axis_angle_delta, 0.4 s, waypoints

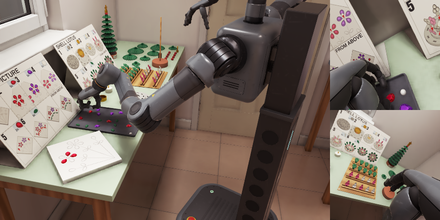R 419 -299 1096, 0 1 -100, 100 0 0, 96, tips 17 -13 122, 29 106 123, 6 107 125, -18 107 121. L 652 244 782, 4 -7 -100, -82 -57 1, 11, tips 17 -27 107, 26 -65 109, 6 -44 75, -13 -40 67. Camera -252 1021 1455, 46 -73 -50, -83 -55 3

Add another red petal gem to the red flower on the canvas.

right position: 0.0 0.0 0.0; thumb: 0.0 0.0 0.0
left position: 0.1 0.0 -2.3; rotation: 0.01 0.08 1.00 0.8; gripper: 1.1; thumb: 0.0 0.0 -0.1; index: 0.0 0.0 -0.1; middle: 0.0 0.0 0.0; ring: 0.0 0.0 0.0
